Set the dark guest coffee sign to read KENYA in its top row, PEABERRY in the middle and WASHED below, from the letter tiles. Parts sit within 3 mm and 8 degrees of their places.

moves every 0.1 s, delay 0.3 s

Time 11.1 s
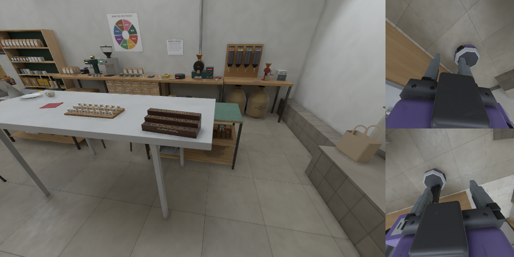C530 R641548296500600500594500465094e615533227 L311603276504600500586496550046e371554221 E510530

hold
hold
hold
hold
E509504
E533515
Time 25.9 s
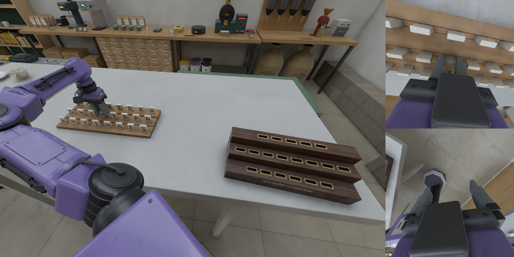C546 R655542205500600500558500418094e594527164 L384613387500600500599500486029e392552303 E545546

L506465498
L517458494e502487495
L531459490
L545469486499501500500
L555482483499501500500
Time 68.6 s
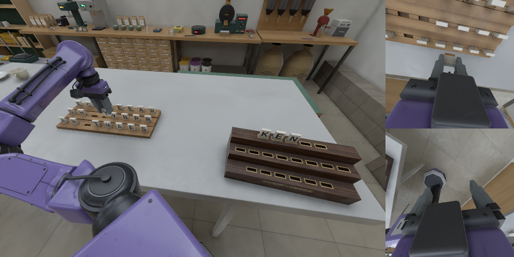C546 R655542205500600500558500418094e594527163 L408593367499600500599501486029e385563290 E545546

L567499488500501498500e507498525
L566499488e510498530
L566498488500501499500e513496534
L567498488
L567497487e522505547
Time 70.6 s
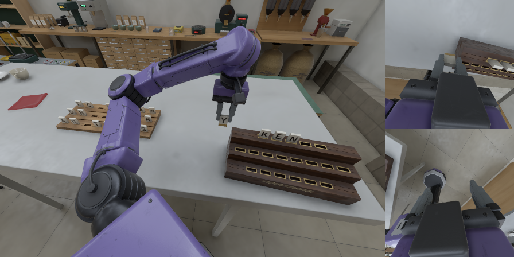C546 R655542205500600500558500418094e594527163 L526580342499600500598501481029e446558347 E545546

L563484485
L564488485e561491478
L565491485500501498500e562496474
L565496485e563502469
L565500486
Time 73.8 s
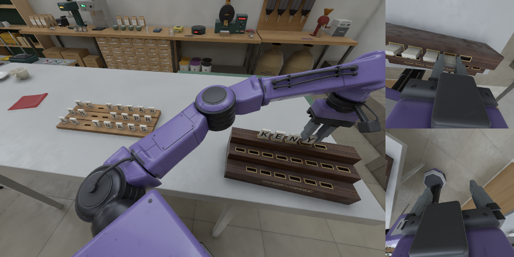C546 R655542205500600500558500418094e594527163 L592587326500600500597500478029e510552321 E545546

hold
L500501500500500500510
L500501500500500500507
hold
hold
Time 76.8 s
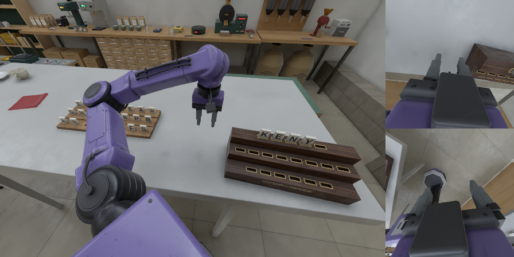C546 R655542205500600500558500418094e594527163 L505591347501600500598500481042e428561343 E545546

L435509515
L434508514e461519460
L433506514500499501500e466515458
L433505512
L433504512e473510457
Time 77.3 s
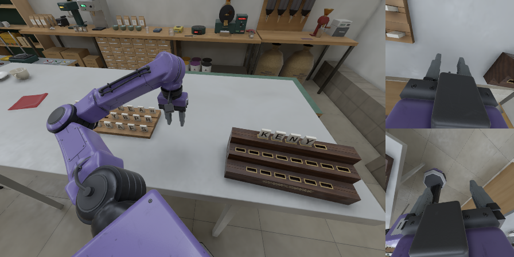C546 R655542205500600500558500418094e594527163 L476596354501600500598499482042e405572328 E545546

L433505511e477503457
L433504512e479496457
L433504512500499501500e484492461
L433504511e487491464
L432503511e490493469
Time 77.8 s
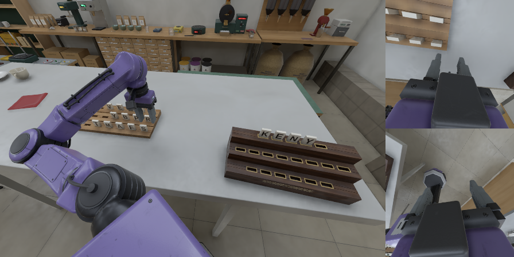C546 R655542205500600500558500418094e594527164 L447598360501600500599499483042e391577309 E545546

L432503511500499501500e493497475
L432503512e496499483
L433503512e497498487
L433504512e498497491
L433504511501499502500e499498496
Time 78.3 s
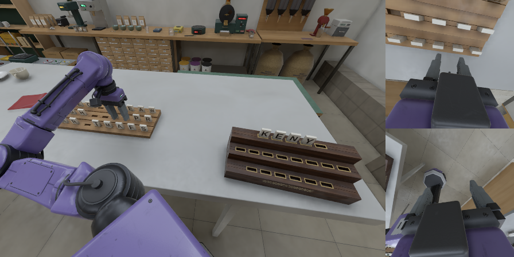C546 R655542205500600500558500418094e594527164 L416599365501600500599499484042e385574294 E545546

L433503511e500498501
L433503512501499501500e502500509
L433503512500499501500e503500515
L433503512e504496519
L432503512
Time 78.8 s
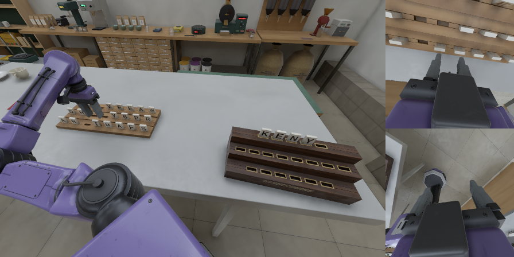C546 R655541205500600500558500418094e594526164 L386601370501600500599499485042e385573290 E545546

L433502512501499502500
L435502512
L443504510
L453505508
L469508506500499502500
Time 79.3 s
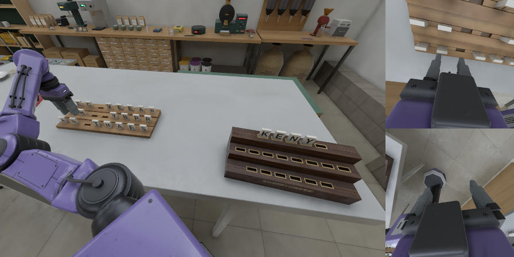C546 R655542205500600500558500418094e594527164 L356602375501600500599499486042e387572300 E545546

L482509504
L491507502
hold
hold
hold
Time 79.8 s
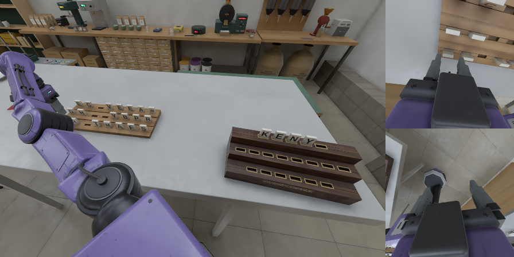C546 R655542205500600500558500418094e594527163 L340605378501600500599499487042e397567318 E545546

hold
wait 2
L500508500
L500515500
L500520501
L500519501
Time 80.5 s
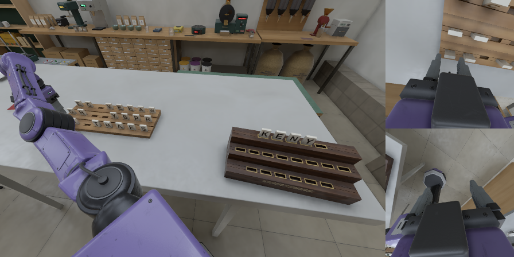C546 R655542205500600500558500418094e594527164 L339605378500600500599500487042e397566319 E545546

L500514500
L501509500
hold
hold
hold
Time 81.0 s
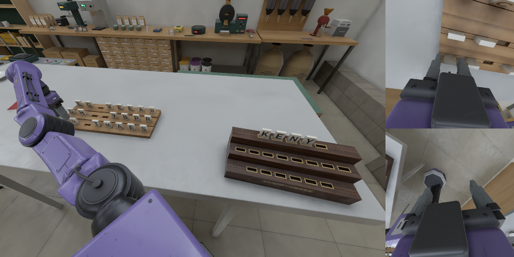C546 R655542205500600500558500418094e594527164 L339613378499600500599500487042e396571317 E545546

L499500500500501500472
hold
hold
hold
L500499500
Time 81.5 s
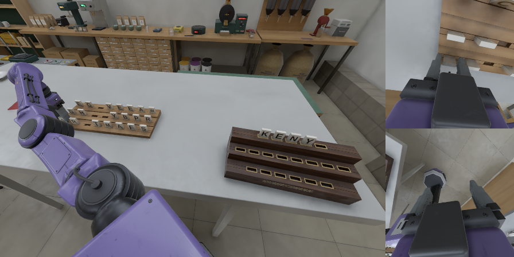C546 R655542205500600500558500418094e594527164 L339614378500600500599500487029e395571317 E545546

L500493500
L501484499
L502469499
L506457499
L517452498500499500500
L529455496e485495475
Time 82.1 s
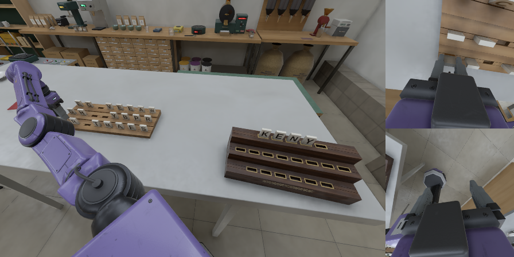C546 R655542205500600500558500418094e594527164 L339612378500600500599500487029e396570317 E545546

L542468492500500500500e476497457
L551484489e477490449
L552498488e482490456
L546505490499500497500
L533508494
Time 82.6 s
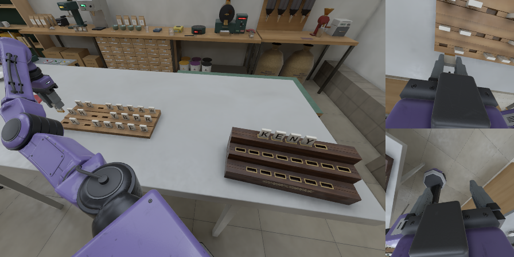C546 R655542205500600500558500418094e594527163 L348593377498600501599502487029e392566310 E545546

L520509497
hold
L502503499
hold
hold
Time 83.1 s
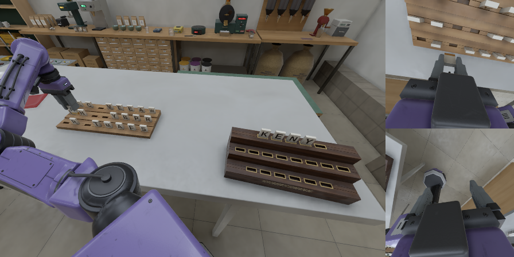C546 R655542205500600500558500418094e594527164 L366594374499600500599501487029e386564296 E545546

hold
L501500500 B500500499
B503500489
B509500472
R501500499 L502500501 B514499454
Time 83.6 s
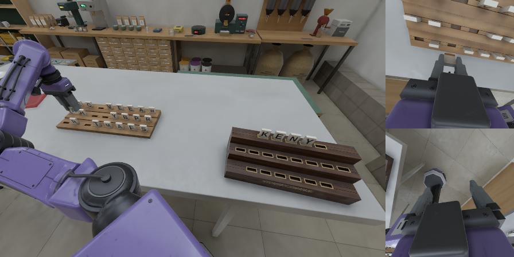C546 R655542205500600500558500418094e594527164 L366594373500600500599500487029e386564296 E545546

L505499503 B517499445
R504502500 B516499448
B512500462
B506500482
R495497498 L494500496
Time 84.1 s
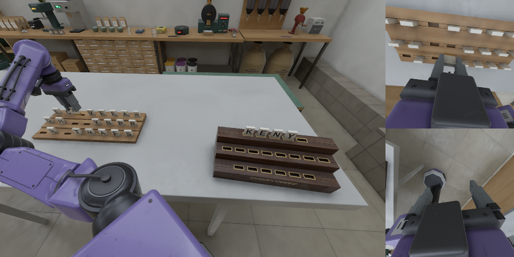C546 R655542204500600500558500418094e595527163 L367595374500600500599500487029e387564296 E545546

R495497500
L497501499
hold
hold
hold
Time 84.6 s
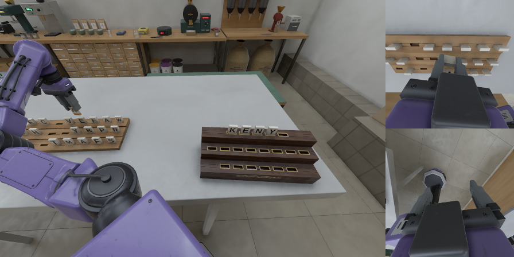C546 R655542205500600500558500418094e594527164 L367594374500600500599500487029e387564296 E545546

hold
hold
hold
hold
hold
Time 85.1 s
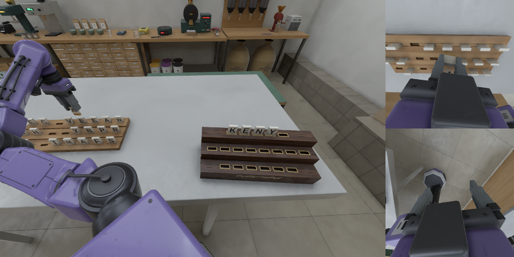C546 R655542205500600500558500418094e594527164 L366594373500600500599500487029e386564295 E545546

L508499499
L516499498
L531499497500499500500
L545500496
L557499495
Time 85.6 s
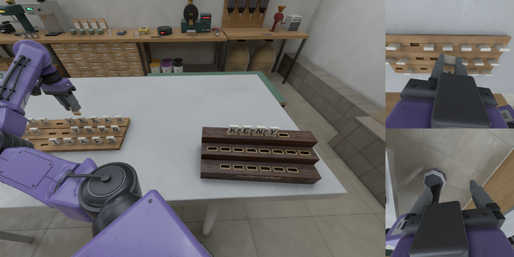C546 R655542205500600500558500418094e594527163 L367595373500600500599500487029e386564295 E545546

L564499495e500491494
L566498495e501492498
L566498495500499499500e502491502
L565498495e503490506
L566498495e504489509
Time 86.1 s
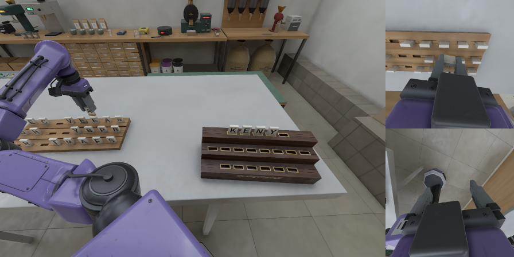C546 R655542205500600500558500418094e594527164 L387594372499600500599501488029e386560290 E545546

L566498495e506490515
L567498495499499499500e507492520
L566497495e509492524
L566497495
L566498494
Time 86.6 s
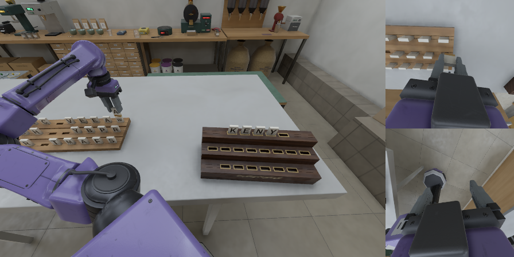C546 R655542205500600500558500418094e594527163 L417593370499600501599501489029e387556293 E545546

L566498493
L566498492500499499500e517511541
L566497491e521524548
L566497491e527534553
L565497490e536537555
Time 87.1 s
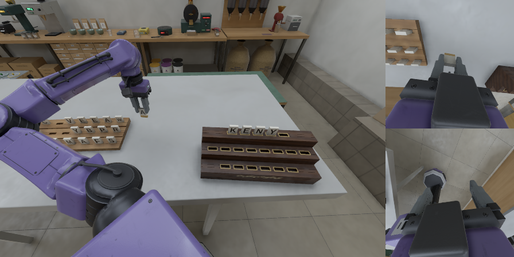C546 R655542205500600500558500418094e594527164 L447592367499600500599501490029e392553306 E545546

L564496489
L565494488500499500500e552531549
Re501499499 L565493487e554519542
Re500499500 L565490486e555505535
Re499500502 L563487485501499499500e553491527
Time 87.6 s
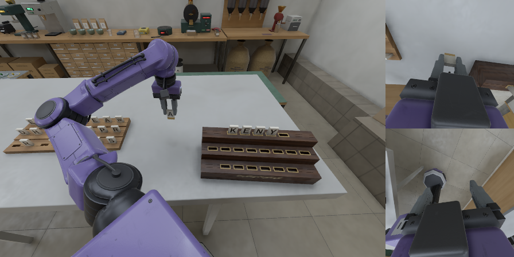C546 R655542205500600500558500418094e594527163 L476591363500600500600500490029e406566329 E545546

L561484484e552481521
L560481484e549474515
L559479483500499499500e550467510
L559477483e551465505
L559476483e549461499
